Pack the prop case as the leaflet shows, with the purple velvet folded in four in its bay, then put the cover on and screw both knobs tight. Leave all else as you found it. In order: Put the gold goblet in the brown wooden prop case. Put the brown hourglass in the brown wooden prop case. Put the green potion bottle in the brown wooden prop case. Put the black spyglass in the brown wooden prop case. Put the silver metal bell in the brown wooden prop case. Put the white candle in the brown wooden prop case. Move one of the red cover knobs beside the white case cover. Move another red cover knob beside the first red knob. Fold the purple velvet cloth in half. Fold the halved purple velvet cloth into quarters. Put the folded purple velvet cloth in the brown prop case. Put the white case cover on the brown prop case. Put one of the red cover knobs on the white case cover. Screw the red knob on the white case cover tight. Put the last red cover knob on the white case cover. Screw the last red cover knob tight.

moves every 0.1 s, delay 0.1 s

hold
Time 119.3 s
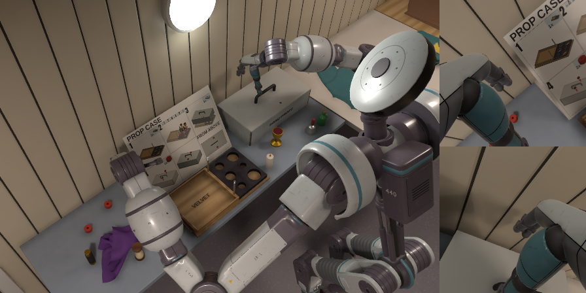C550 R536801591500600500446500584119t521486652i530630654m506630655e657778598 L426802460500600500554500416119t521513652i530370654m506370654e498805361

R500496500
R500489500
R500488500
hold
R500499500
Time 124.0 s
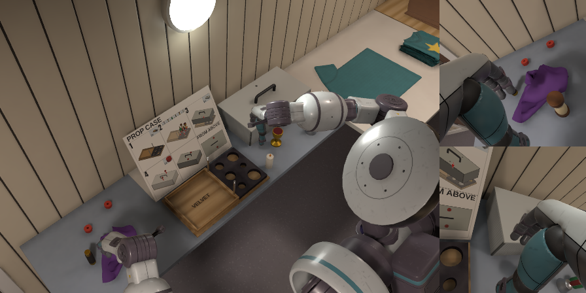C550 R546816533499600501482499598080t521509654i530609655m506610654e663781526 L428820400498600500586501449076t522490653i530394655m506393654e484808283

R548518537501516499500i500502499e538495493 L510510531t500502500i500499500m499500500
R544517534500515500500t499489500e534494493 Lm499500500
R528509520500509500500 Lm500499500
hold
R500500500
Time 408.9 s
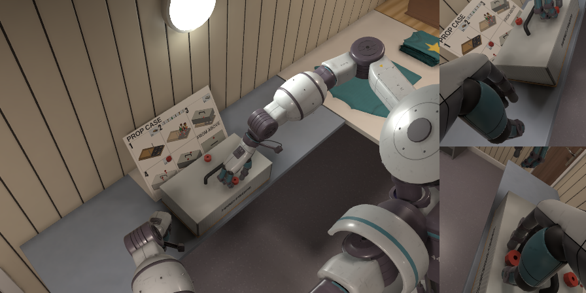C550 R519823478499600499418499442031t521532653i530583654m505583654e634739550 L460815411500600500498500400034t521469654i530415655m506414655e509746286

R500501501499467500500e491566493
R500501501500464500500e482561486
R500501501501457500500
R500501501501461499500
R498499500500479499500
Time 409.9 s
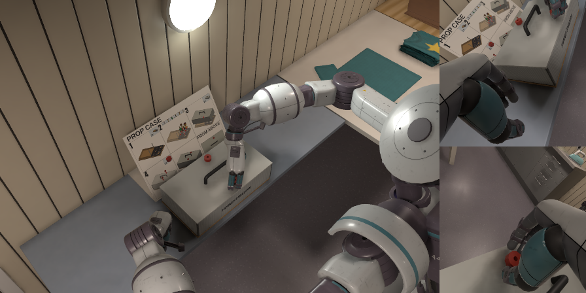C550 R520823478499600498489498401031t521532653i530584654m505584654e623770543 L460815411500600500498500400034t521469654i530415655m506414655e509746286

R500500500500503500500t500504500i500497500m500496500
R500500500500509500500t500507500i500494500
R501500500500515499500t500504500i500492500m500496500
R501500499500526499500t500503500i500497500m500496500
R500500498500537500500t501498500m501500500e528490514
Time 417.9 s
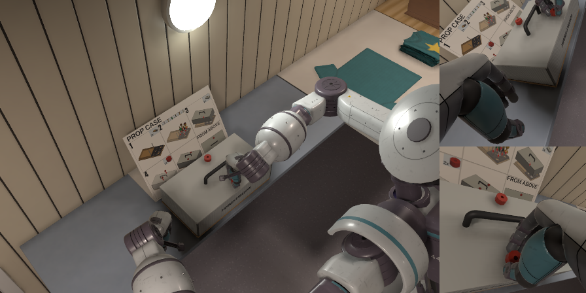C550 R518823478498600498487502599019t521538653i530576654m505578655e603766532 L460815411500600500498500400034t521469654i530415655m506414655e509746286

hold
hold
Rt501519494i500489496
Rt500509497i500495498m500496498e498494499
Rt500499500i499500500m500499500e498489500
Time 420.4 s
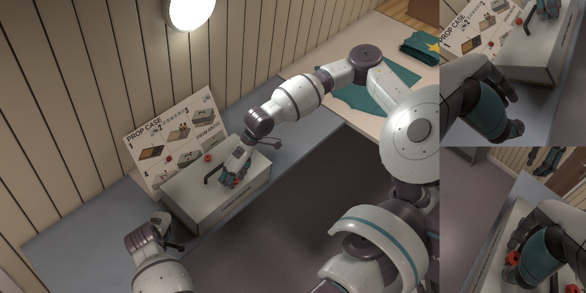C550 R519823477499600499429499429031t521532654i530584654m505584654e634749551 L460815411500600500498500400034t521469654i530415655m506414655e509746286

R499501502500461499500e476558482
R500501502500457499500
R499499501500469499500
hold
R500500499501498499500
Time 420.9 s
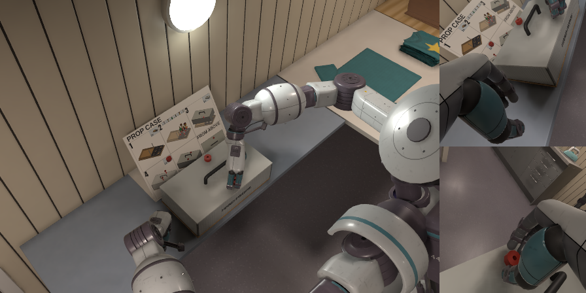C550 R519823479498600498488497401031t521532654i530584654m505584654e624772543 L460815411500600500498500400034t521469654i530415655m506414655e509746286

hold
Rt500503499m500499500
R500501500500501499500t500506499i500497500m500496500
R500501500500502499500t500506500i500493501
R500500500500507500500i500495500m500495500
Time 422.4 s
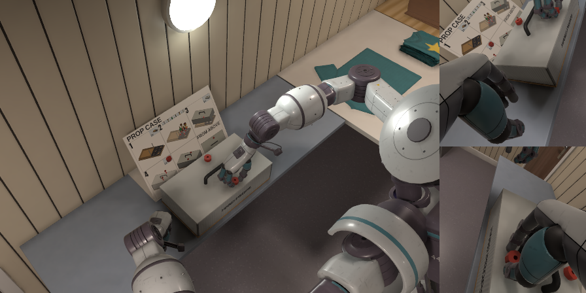C550 R519823478500600499409499460019t521539653i530577654m505578654e639767551 L460815411500600500498500400034t521469654i530415655m506414655e509746286

R498499498500538500500
R498499499500541500500
R498500499501545500500e470512486
R498499499501548500500
R497499499501549499500e455512476
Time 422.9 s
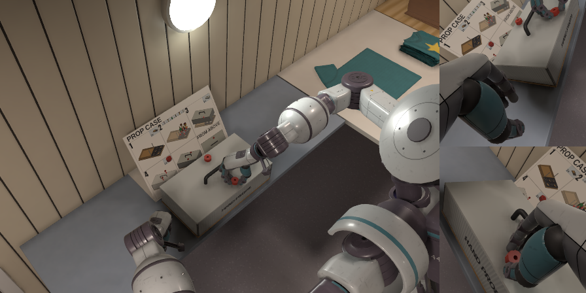C550 R519823477499600497405500532019t521539653i530577654m505578654e632774546 L460815411500600500498500400034t521469654i530415655m506414655e509746286

R497499500501549499500e452510472
R498499499501549498500e449488474
R498500500501549498500e448462477
R498500500501549498500e451450477
R499499500502538498500e463461480
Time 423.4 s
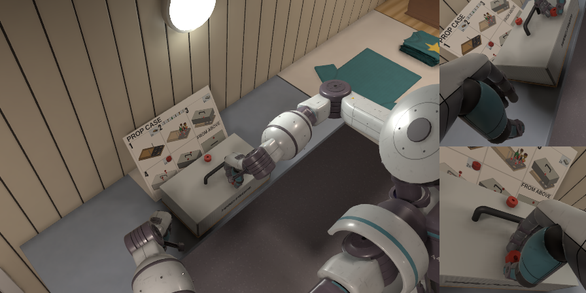C550 R518823477498600497467503595019t521539653i530577654m505578654e609771534 L460815411500600500498500400034t521469654i530415655m506414655e509746286

R499499500501519498500
hold
hold
Rt504519494i500487496
Rt504515496i500490498m501495499
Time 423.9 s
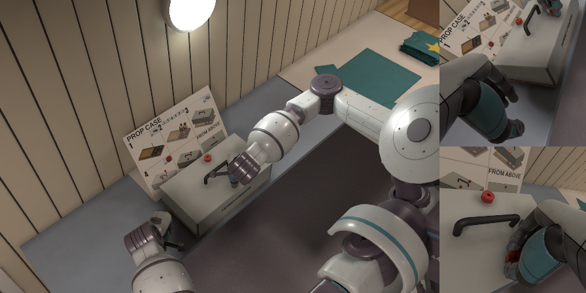C550 R518823478499600498502502600019t521539653i530577654m505578654e599762529 L460815411500600500498500400034t521469654i530415655m506414655e509746286

Ri500490497
R500499500t503517495i499488496m501494498
R500499499t503520494i499486495m500493497
R500499499t503519494i499488496
Rt503516496i499490497m500495498
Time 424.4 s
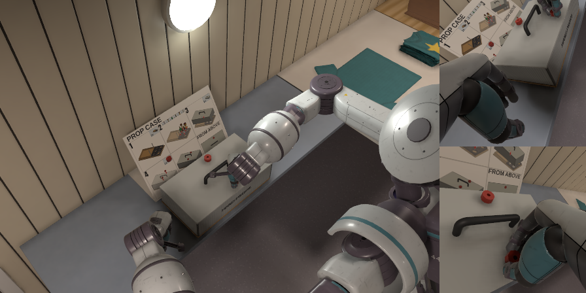C550 R518823478499600498502502600019t521539653i530577654m505578654e599762529 L460815411500600500498500400034t521469654i530415655m506414655e509746286

Rt503518495i499488496
Rt502513496i500491497m501496498e499494500
R500499499500501500500t501504499i500497499m500498499
Rt500499500i500499500m499500500e498491499
R500499499500497500500i499500500m500501500
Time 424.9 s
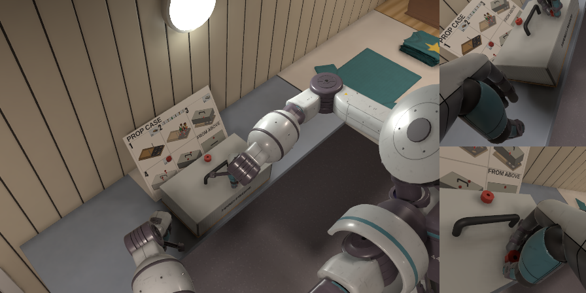C550 R518823478499600499502501600020t522538653i530579655m505579654e599760529 L460815411500600500498500400034t521469654i530415655m506414655e509746286

R500499499500489500500t500499500i500501500
R501500499500473500500t500499500m501501500e517486515
R501500500500458500500t500497500i500502500m500502500e528477523
R502499499500452501500t500496500i500503500m500504500
R502499499500450501500m500503499e544485529
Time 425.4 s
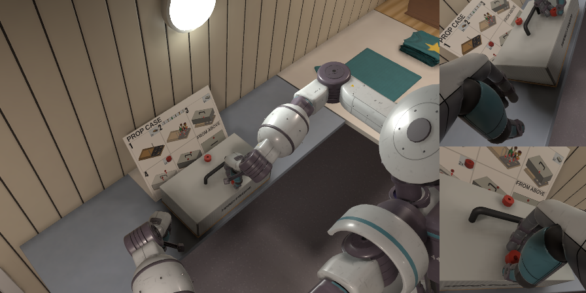C550 R518823477500600499457501590025t521536653i530581655m505582654e605753535 L460815411500600500498500400034t521469654i530415655m506414655e509746286

R502500500499450501500e548488528
R502500500499450501500t500499500m501500500
R503500501498452501500e544492521
R503500501498454501500
R502499502498459502500e530489512
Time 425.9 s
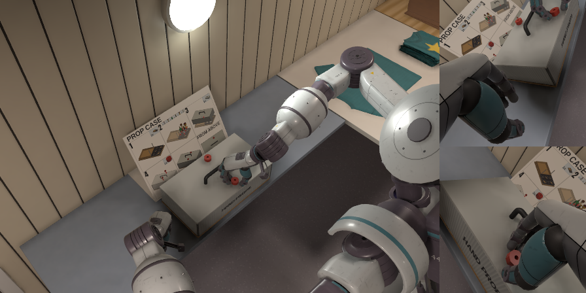C550 R519823477501600500402501522030t521533653i530583655m506584654e626746547 L460815411500600500498500400034t521469654i530415655m506414655e509746286

R501499502498465501500
R501499502498468501500
R500500501499470500500
R500500502499472500500
R500500502499473500500
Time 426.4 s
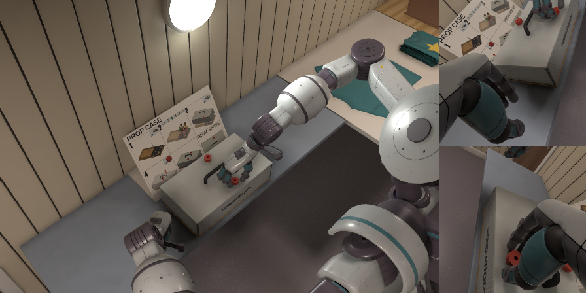C550 R520823477499600500409500459030t521533653i530583655m506584654e635739550 L460815411500600500498500400034t521469654i530415655m506414655e509746286

R500500502499473500500e500523501
R499501501499471500500e498547500
R499501501499469500500e495563496
R500502501499467499500e488566490
R500500502500460499500e476558482
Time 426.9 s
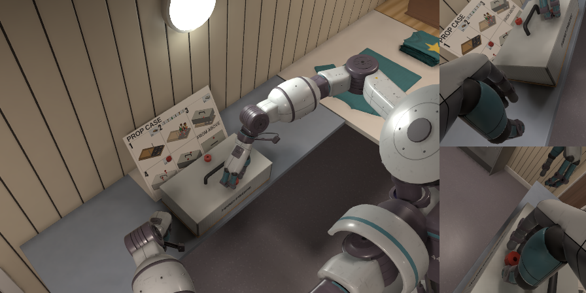C550 R520822478498600499443498418030t521533653i530583655m506584654e634756550 L460815411500600500498500400034t521469654i530415655m506414655e509746286

R500501501500456499500
R499500500500469499500
hold
R501500500501498499500
hold
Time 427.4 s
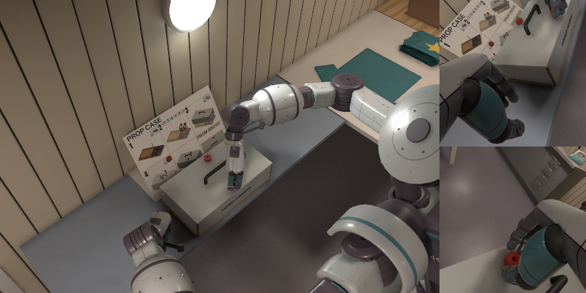C550 R519823478499600498489498401030t521533653i530583655m506584654e623772543 L460815411500600500498500400034t521469654i530415655m506414655e509746286

Rt500501500i500498500m500499500
R500501500500501499500t500505500i500494500m500496500
R499501500500503500500
R500500499500508500500t500504500i500494499m500496500
R501500499500514500500t500499500i500498499m500496500
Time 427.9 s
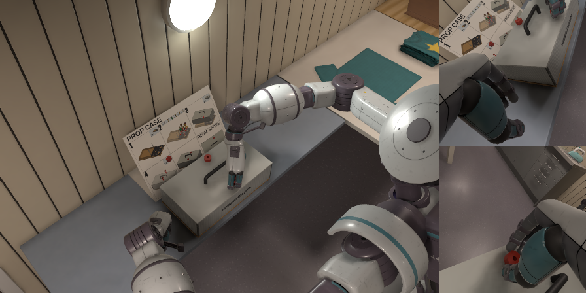C550 R520823478499600499486499401023t522536653i530579655m506580654e623772543 L460815411500600500498500400034t521469654i530415655m506414655e509746286

R501500499499525500500i500499500m500496501
R500500499499536500500t500505499i500497500m500500499e529492514
R500500499499539500500t501514497i499492498m500497498
R500500499499537500500t502522494i499487496m500494497
R500500499500536501500t503523493i499486495m500492497e519494508
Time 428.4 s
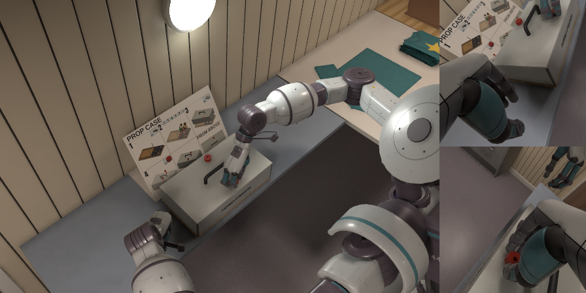C550 R520823478500600499436499423020t520537653i530576655m506580654e634769548 L460815411500600500498500400034t521469654i530415655m506414655e509746286

R499499499500535501500t503523493i500485495m500491497
R499499499499535501500
R499499499500535501500
R499499499500537500500
R499500499500538500500
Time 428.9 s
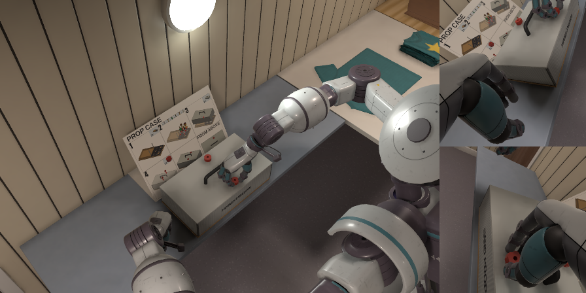C550 R519823477500600498402499478018t520539653i531575655m505579654e639768551 L460815411500600500498500400034t521469654i530415655m506414655e509746286

R499500499501541500500
R499499499501545499500
R498500499501548499500e460512480
R498500499501549499500
R499499500501549499500e453510473
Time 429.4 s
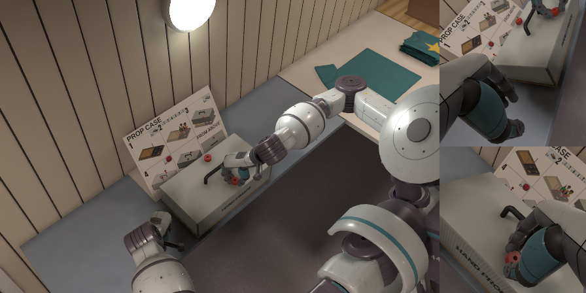C550 R518823477499600497417501556018t520539653i531575655m505579654e627775544 L460815411500600500498500400034t521469654i530415655m506414655e509746286

R499500500501549498500e450488475
R499500500501549498500e449462477
R499500500501550498500e451451476
R500499500501539498500t504522493i498485495e463460480
R501499500501519498500
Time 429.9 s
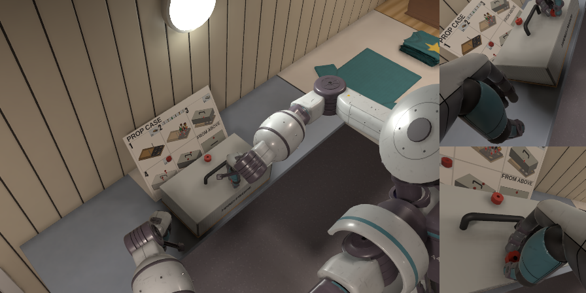C550 R518823478497600498493502600018t520539653i531575655m505579654e604766532 L460815411500600500498500400034t521469654i530415655m506414655e509746286

R501499500501505498500
hold
hold
Rt501511497i499492497m501497499e498492499
R501500499t499500500i500499500m500501500e498488500
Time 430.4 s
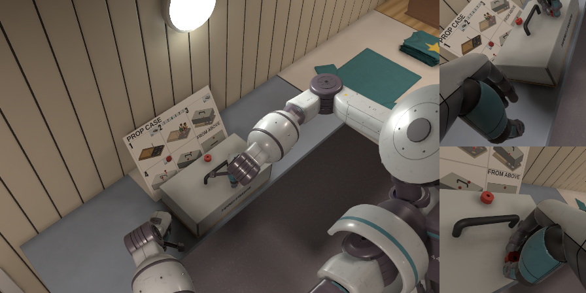C550 R518823478499600499502501600018t521539653i530576655m505578654e599761529 L460815411500600500498500400034t521469654i530415655m506414655e509746286

R501500499500497499500t500499500i500501500e501491502
R501500499499489500500m500501500e506492506
R501500499500473500500t500499500i500500499
R502500499500458500500i500500499m500501500e529480523
R502500498500451500500t499495500i500505500m500505500
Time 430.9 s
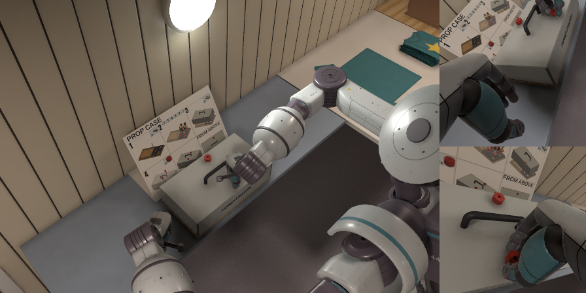C550 R518823477500600499475501597022t522537653i530579655m505581655e602755532 L460815411500600500498500400034t521469654i530415655m506414655e509746286

R502499499499450501500i499507500m500506500e544485528
R503500499499450501500t500496500m501503500e547487528
R502499500499450502500i500502500m501499500
R503500501499451501500i500499500e544492521
R502499502499453501500m500499500
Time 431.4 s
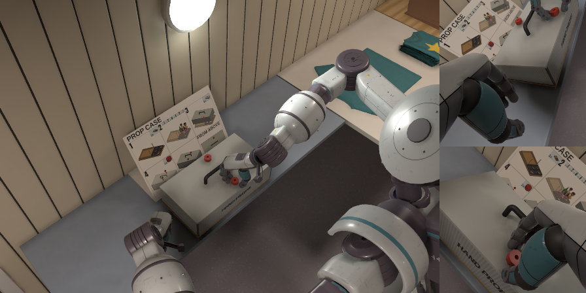C550 R519823477500600500408500538032t521532653i530585655m506584655e622747545 L460815411500600500498500400034t521469654i530415655m506414655e509746286

R501499502498459502500e529488511
R501500501498465501500
R500499501498468501500t500501500
R500500501498470500500
R500499503499472500500
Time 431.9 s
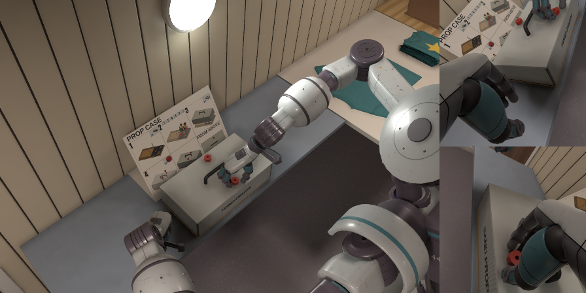C550 R520823477499600500405499469031t521532653i530584655m506584655e634740550 L460815411500600500498500400034t521469654i530415655m506414655e509746286

R500500502499473501500
R499500501499473501500e499524501
R499500501499471500500e498548500
R499500501500468500500e494563496
R499500502500466500500e486565489
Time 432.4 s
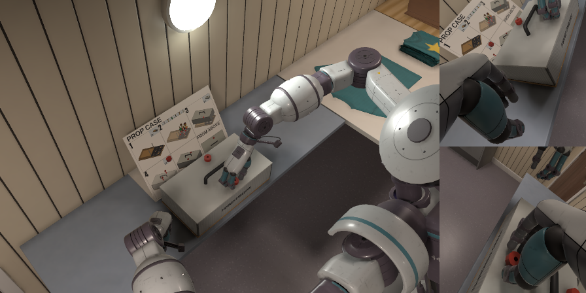C550 R520823477499600499433498426031t521533653i530584655m506584655e635749551 L460815411500600500498500400034t521469654i530415655m506414655e509746286

R500501502500460499500e476559482
R500500502500456499500
R499500500500469499500
hold
R501500499501497499500
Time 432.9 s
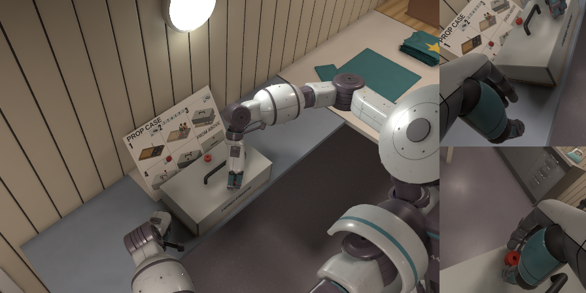C550 R520823478499600498489498401031t521533653i530584655m506584655e624772543 L460815411500600500498500400034t521469654i530415655m506414655e509746286

hold
hold
hold
hold
R499501500
